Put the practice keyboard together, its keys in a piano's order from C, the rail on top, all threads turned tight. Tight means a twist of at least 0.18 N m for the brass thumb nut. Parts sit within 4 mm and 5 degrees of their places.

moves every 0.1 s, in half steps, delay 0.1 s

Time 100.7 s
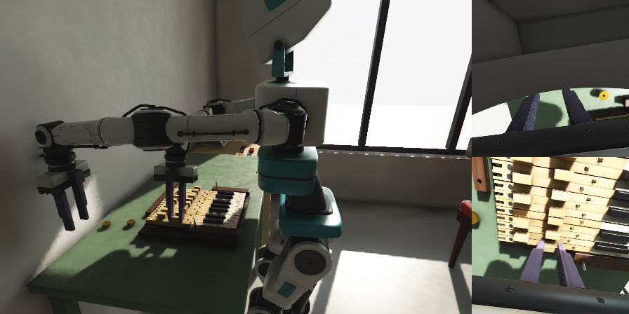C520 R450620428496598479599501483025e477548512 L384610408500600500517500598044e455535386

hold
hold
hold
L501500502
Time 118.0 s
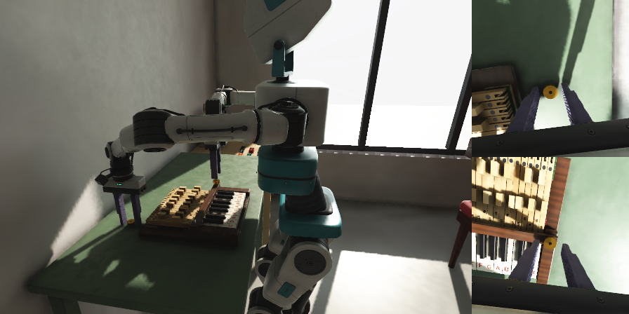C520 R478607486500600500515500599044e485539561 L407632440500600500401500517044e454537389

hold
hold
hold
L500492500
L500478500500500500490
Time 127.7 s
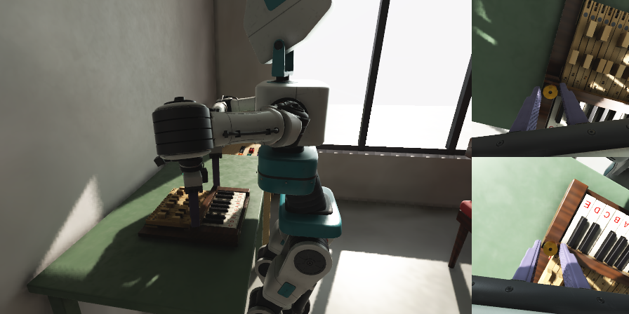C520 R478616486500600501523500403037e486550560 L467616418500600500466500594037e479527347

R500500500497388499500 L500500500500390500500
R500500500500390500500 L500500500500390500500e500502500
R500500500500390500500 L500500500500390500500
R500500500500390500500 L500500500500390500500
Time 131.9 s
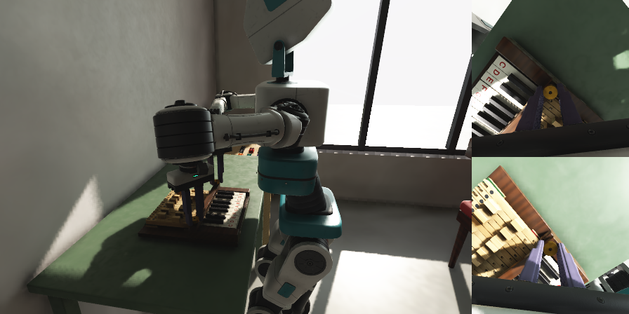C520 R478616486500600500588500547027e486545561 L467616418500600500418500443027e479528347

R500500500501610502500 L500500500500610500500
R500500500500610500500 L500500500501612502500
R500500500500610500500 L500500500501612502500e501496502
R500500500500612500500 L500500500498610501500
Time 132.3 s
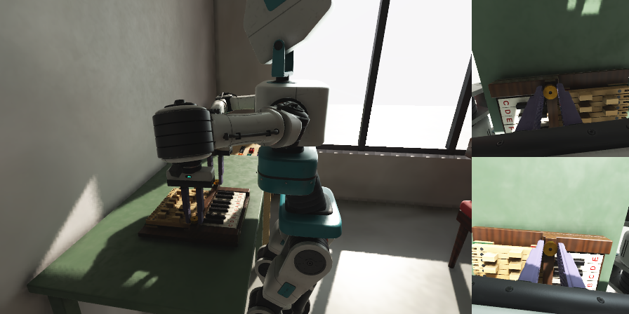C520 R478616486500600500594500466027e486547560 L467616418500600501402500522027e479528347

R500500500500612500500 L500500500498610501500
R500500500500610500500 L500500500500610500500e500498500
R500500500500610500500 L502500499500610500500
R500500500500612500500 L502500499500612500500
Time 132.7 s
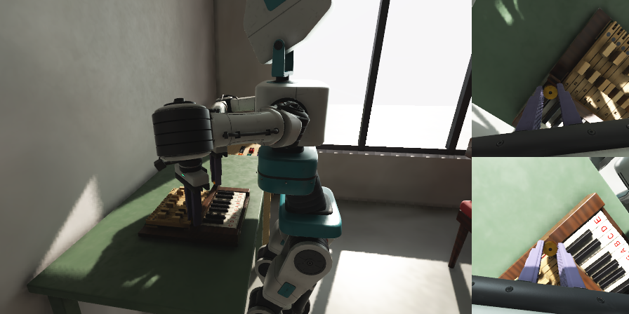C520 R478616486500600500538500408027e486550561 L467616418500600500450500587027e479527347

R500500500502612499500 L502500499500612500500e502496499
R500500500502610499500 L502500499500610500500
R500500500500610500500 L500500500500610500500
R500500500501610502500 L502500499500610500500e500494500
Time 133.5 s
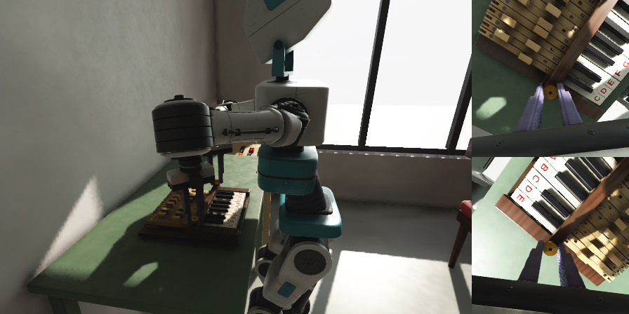C520 R478616486500600500405500469027e488556560 L467616419500600500590500543027e479526348

R500500500
R500500500500500500500
hold
L498500501
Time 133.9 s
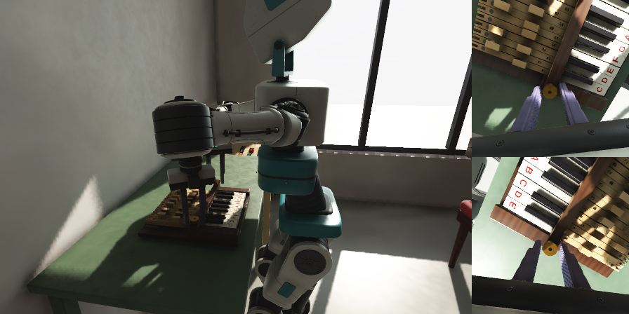C520 R478616486500600500402500479037e488557560 L467616418500600500594500534037e479526347

hold
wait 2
R500500500500454500500 L500500500500454500500e499496503
R500500500500408500500e495478503 L500500500500408500500
R500500500500390500500 L500500500500392500500
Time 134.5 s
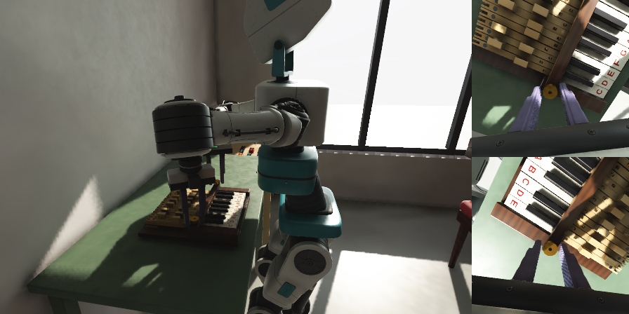C520 R478616486500600500406500466037e487556560 L467616418500600500589500546037e479526348

R500500500500390500500 L500500500500390500500
R500500500500390500500 L500500500500390500500e501500497
R500500500500390500500 L500500500502390499500
R500500500500390500500 L501500502502390499500
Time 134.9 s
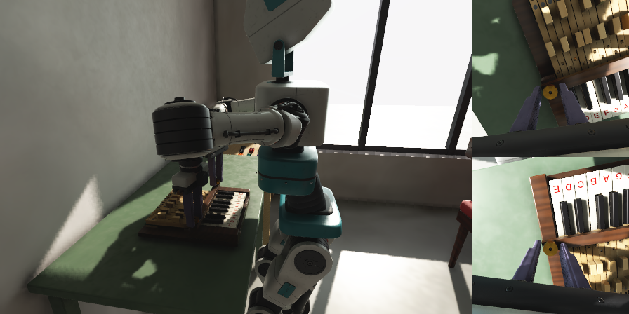C520 R478616486500600500461500408037e487552560 L467616418500600500527500596037e479526347

R500500500500388500500 L500500500500388500500e498500501
R500500500499388498500 L500500500500388500500
R500500500499390498500 L500500500500390500500
R500500500500390500500 L502502499502390499500e501502502
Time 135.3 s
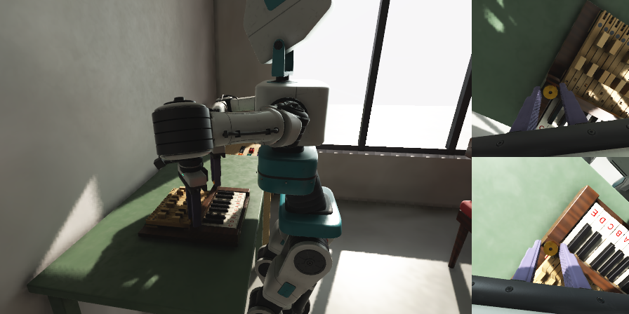C520 R478616486500600500543500410037e486549560 L467616419499600500446499584037e479527347

R500500500500390500500 L500500500500390500500
R500500500500390500500 L500498500500390500500
R500500500499390498500 L500500500500390500500e500502500
R500500500499390498500 L500500500502388499500
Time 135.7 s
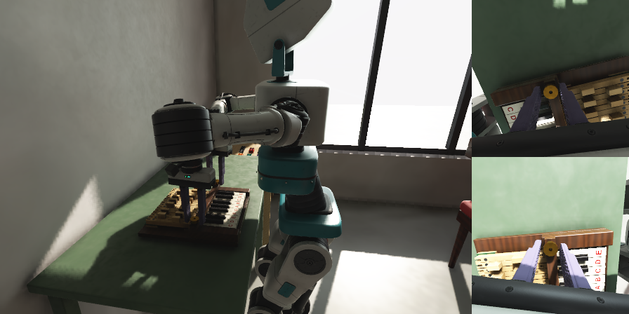C520 R478616486500600500595500470037e486547560 L467616419500600500402500518037e479527347

R500500500500390500500 L500500500502388499500
R500498500498388501500 L500500500500390500500e500500500
R500500500499388498500 L500500500500390500500
R500500500500390500500 L500500500500390500500
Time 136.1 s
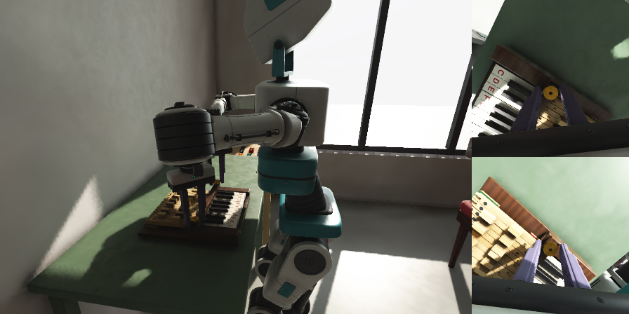C520 R478616486500600500586500551037e486545560 L467616418500600500421500439037e479528347

R499500498500390500500 L500500500500390500500e501500497
R500500500500390500500 L500500500500390500500
R500500500500390500500 L500500500500390500500
R500500500500390500500 L500500500500390500500e498500504
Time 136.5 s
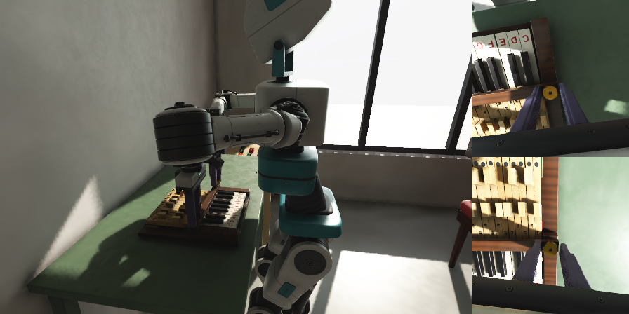C520 R478616486500600500521500598037e485543560 L467616418500600500492500400037e479528347

R500500500500390500500 L500500500500390500500
R501500502500390500500 L500500500500390500500
R501500502500396500500 L500500500502396499500e501502502
R500500500500434500500 L500500500502434499500
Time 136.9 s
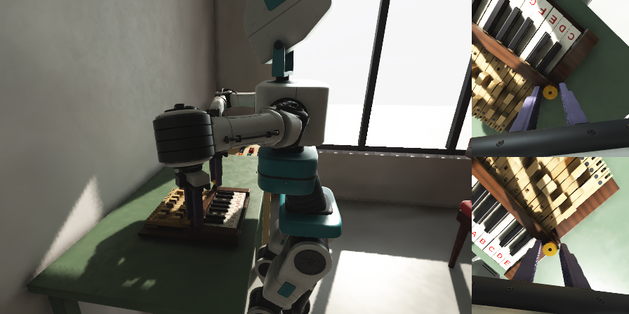C520 R478616486500600500442500581037e485542560 L467616418499600500568501427037e479529347

hold
hold
R500500500500500500482 L500500500500500500482
hold
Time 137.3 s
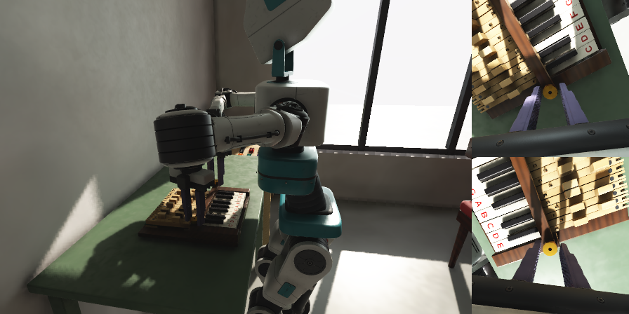C520 R478616486500600500421500561037e485541560 L467616418500600501586501449037e480529346

hold
hold
hold
hold
R500500500500508500500 L502500499499508498500
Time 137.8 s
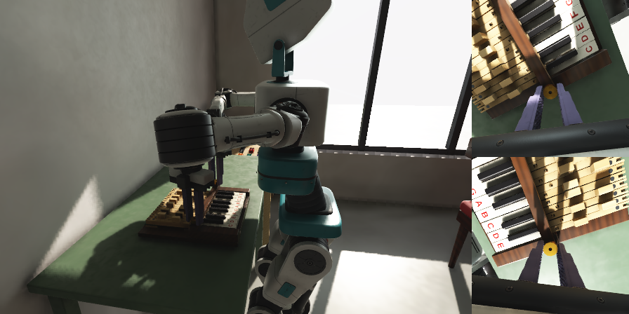C520 R478616486500600500421500561026e485541560 L467616418500600501586501450027e480529346

R500500500500546500490e500498500 L502500499498546501500
R498500501500588500500 L500500500498588501500
R498500501500608500500 L500500500500608500500
R498500501500610500500 L502500499500610500500
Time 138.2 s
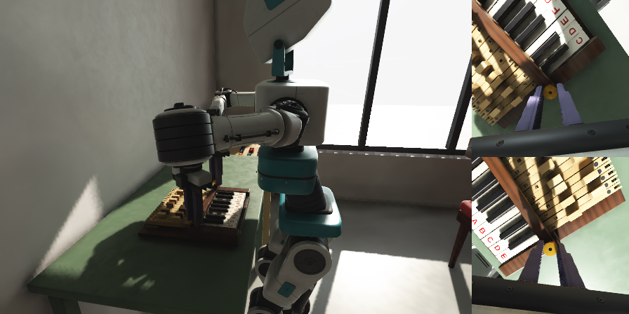C520 R479616486500600500446500584026e485541560 L467616418499600500565501424027e479529347

R498500501500610500500 L502500499500610500500e499494506
R498500501500612500500 L502500499500612500500
R498500501500612500500e499502496 L502500499498612501500
R498500501502610499500 L502500499498610501500
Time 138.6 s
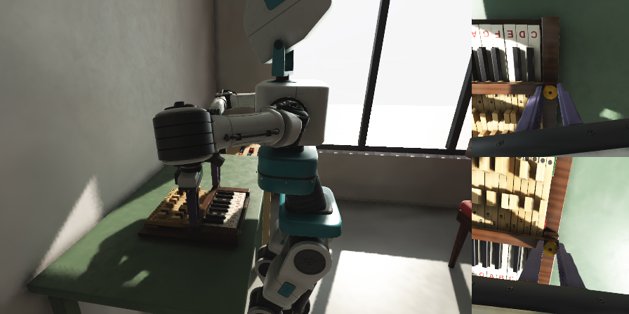C520 R479616486500600500525500597026e485544561 L467616418500600501487501401027e479528347

R498500501500610500500 L502500499500610500500e499496506
R500500500500612500500 L502500499500610500500
R500500500500612500500 L502500499498612501500
R499500498501610502500 L502500499498612501500e496496508
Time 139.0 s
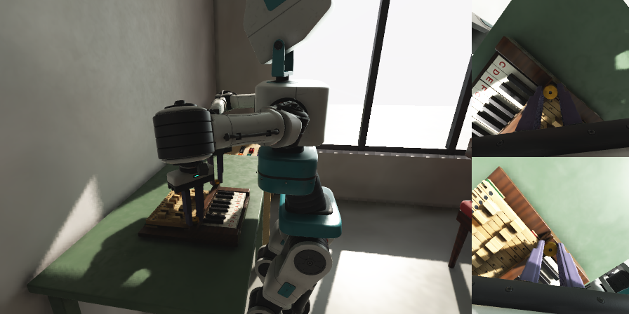C520 R478616486501600500589500546025e486545561 L467616419500600501418500443027e480528347

R499500498501610502500 L502500499498610501500
R499500498500610500500 L502500499500610500500
R499500498500612500500 L500500500500610500500e499496503
R499500498500612500500 L500500500500612500500
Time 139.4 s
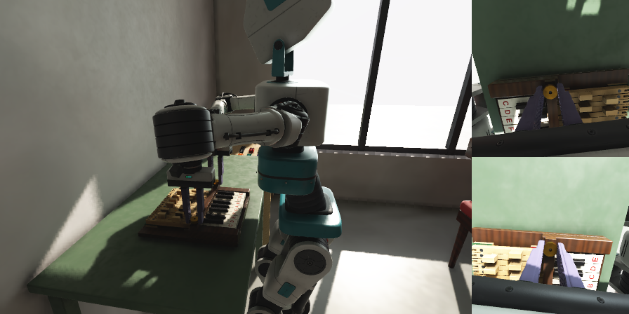C520 R479616486500600500594500466025e486547561 L467616418500600501402500522027e479528347

R499500498500610500500 L500500500500612500500
R497500499501610502500 L502500499498610501500e496496505
R497500499501610502500 L502500499498610501500
R497500499500612500500 L500500500500610500500
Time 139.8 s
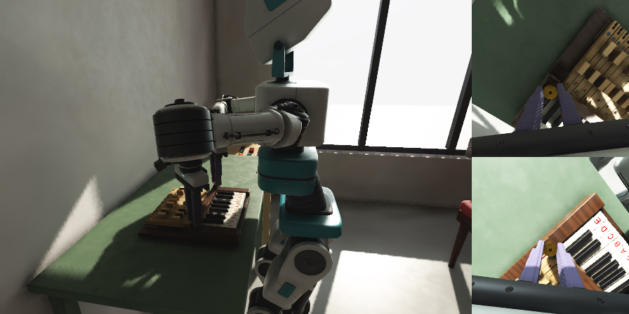C520 R479616486500600500538500407025e486550561 L467616418500600500451500587027e479527347

R497500499500612500500 L500500500500610500500e499494503
R497500499503610501500e499508498 L500500500500612500500
R498500501503610501500 L500500500500612500500
R498500501502612499500 L502500499500610500500
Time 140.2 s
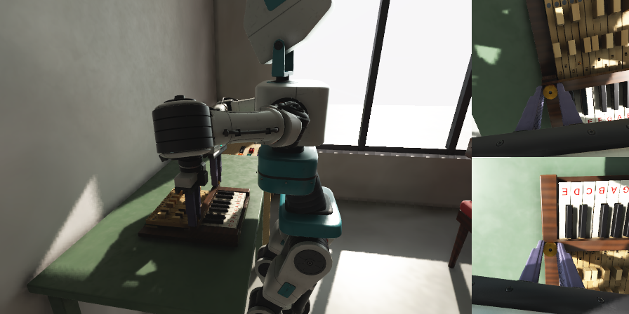C520 R479616486500600500457500410025e487553560 L467616418500600500531500595027e479526348

R498500501502612499500 L500500500500610500500e500496500
R498500501503602501512 L500500500500604500510
R498500501503564501500 L500500500500566500500
R498500501500524500500
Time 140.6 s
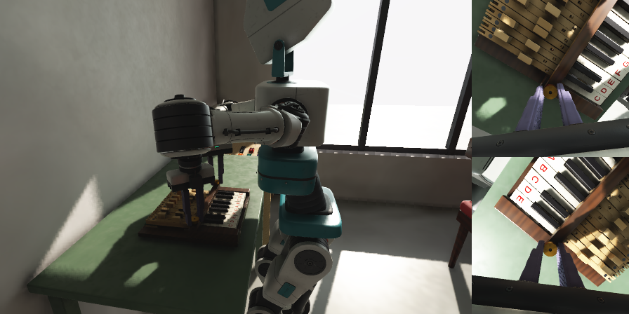C520 R479616485500600500405500469025e487556560 L467616418500600501590500543027e479526348

hold
R501500502
hold
hold
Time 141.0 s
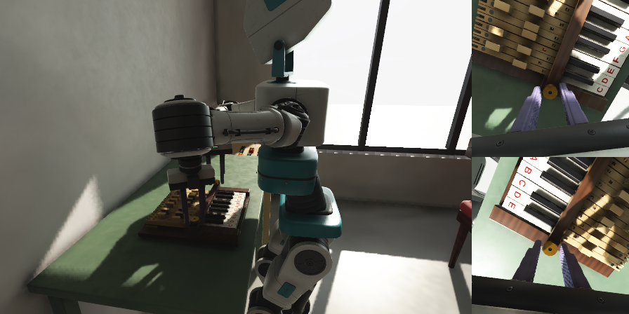C520 R478616486500600500402500479037e488557560 L467616418500600500594500533037e479526348

hold
R500500500500454500500 L500500500500454500500
R500500500500408500500 L500500500500408500500e500498500
R500500500500390500500 L500500500500392500500
R500500500500390500500 L500500500500390500500
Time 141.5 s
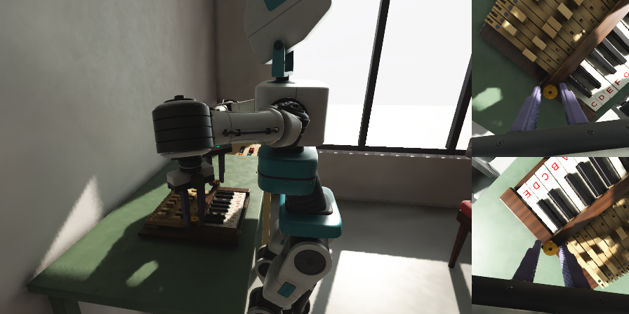C520 R478616486500600500420500440037e487555560 L467616418500600501571500570037e479526348

R500500500500390500500 L502502499500390500500e500502500
R502500499500388500500 L500500500500390500500
R499500498500388500500 L499500503500388500500
R500500500500390500500 L500500500500388500500e500502500
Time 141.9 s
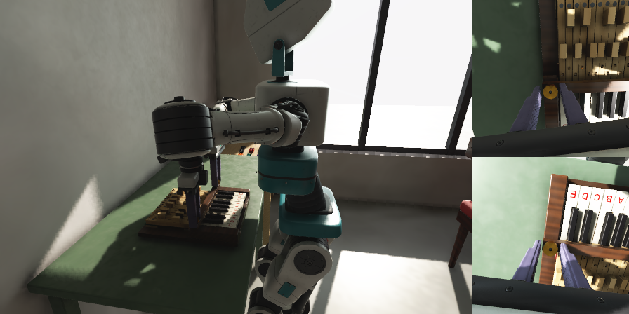C520 R478616486500600500491500400037e487552560 L467616418500600500496500600037e479526347

R500500500500390500500 L500500500502390499500
R500498500499390498500 L500500500502390499500
R500498500499390498500e499482503 L500500500500390500500e500500500
R500502500500390500500 L500500500500390500500
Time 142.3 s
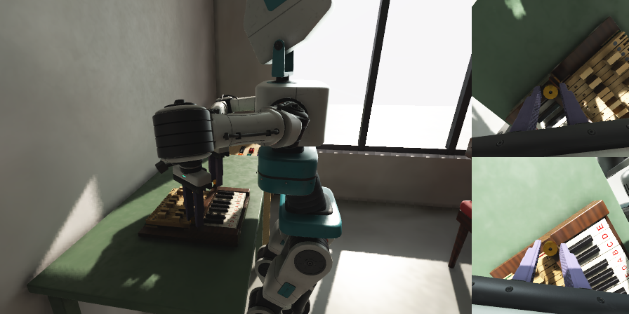C520 R478616486500600500568500426037e486549560 L467616418500600500423500564037e479528347

R500500500498390501500 L500500500500390500500
R500500500499390498500 L500500500500390500500e501500497
R500500500500390500500 L500500500500388500500
R500500500500388500500 L500500500500388500500
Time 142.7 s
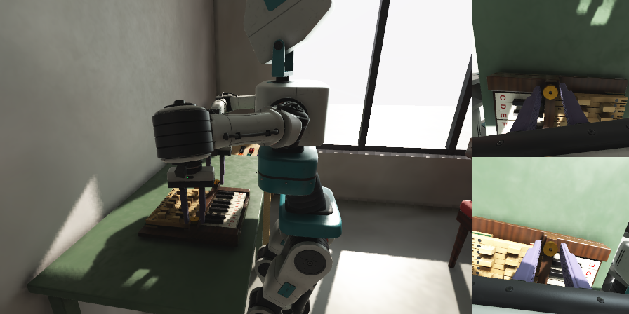C520 R478616486500600500600500500037e486546560 L467616419500600500401500487037e479528347

R500500500500388500500 L500500500500390500500e501500497
R500500500500390500500 L500500500502390499500
R500500500500390500500 L500500500500390500500
R500500500499390498500 L500500500500390500500e500500500
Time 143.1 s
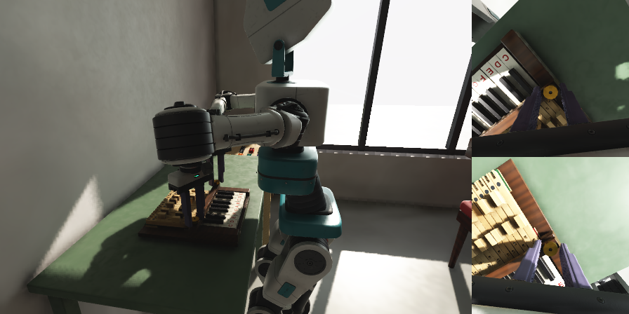C520 R478616486500600500567500574037e485544560 L467616418500600500443500418037e479528347

R500500500499390498500 L500500500500390500500
R498500501500390500500 L500500500500390500500
R500500500500390500500 L500500500500390500500e500502500
R500500500500390500500 L500500500500390500500
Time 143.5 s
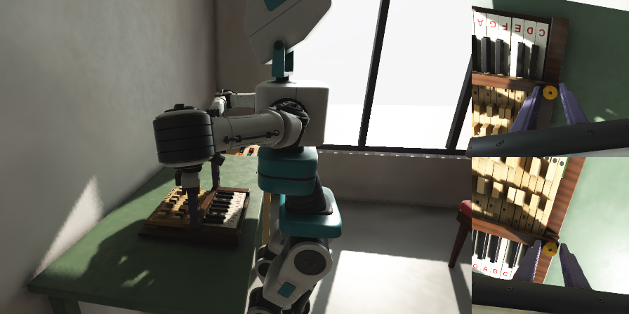C520 R478616486500600500490500600037e485543560 L467616418500600500522500403037e479529347

R500500500500388500500e498484497 L501500502500388500500
R500500500500396500500 L500500500500396500500
R500500500500436500500 L500500500500436500500
R500500500500478500500 L500500500500478500500
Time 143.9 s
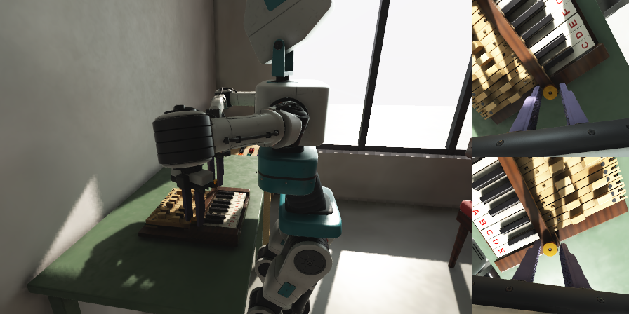C520 R478616486500600500424500565037e485540560 L467616418500600500584500446037e479529347

hold
R500500500500500500481 L500500500500500500482
hold
hold
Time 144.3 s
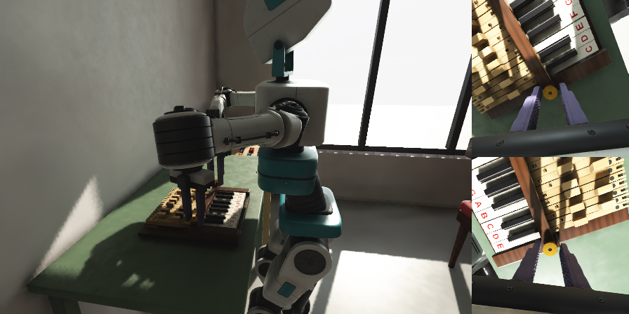C520 R478616486500600500421500562037e485540560 L467616419500600500586500449035e479530347

hold
hold
hold
R500500500500508500500 L502500499500508500490
R500500500500546500490 L502500499500546500500e502494499
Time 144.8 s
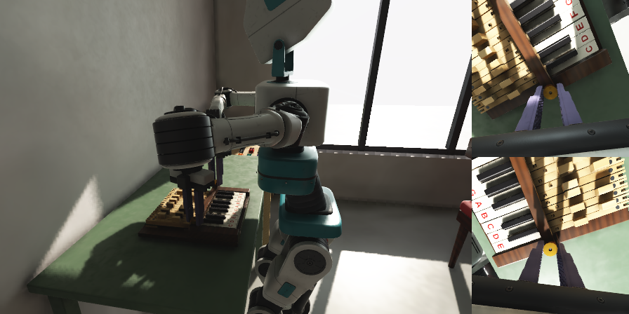C520 R478616486500600500422500562026e485540560 L467616419500600500586501449027e479530347

R500500500501588502500 L500500500500588500500
R500500500501608502500 L500500500500608500500
R500500500500610500500 L500500500500610500500e500494500
R500500500500610500500 L500500500500610500500
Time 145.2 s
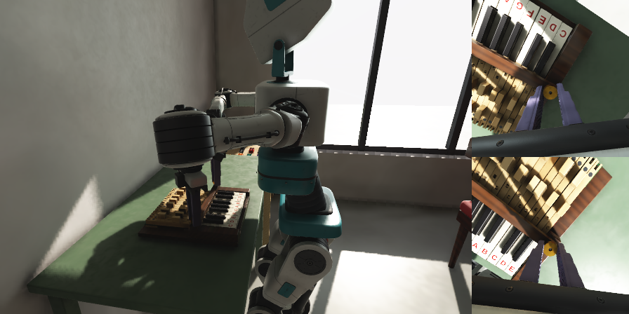C520 R478616486500600500475500597025e485542560 L467616419500600501538501407027e479529347

R500500500500610500500 L500500500500610500500
R500500500500612500500 L500500500500610500500e498496504
R500500500500612500500 L500500500498610501500
R500500500500610500500 L500500500498612501500
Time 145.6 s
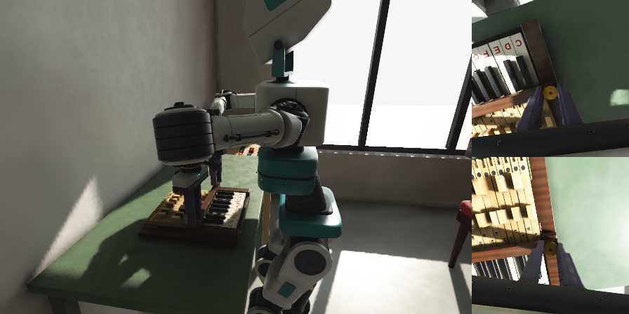C520 R478616486500600500555500584025e485544560 L467616418500600500457500409027e479528347

R500500500500610500500 L500500500500612500500e500496500
R500500500500612500500 L500500500500610500500
R500500500500612500500 L501500502500610500500
R500500500500610500500e500504500 L501500502500610500500e499496498
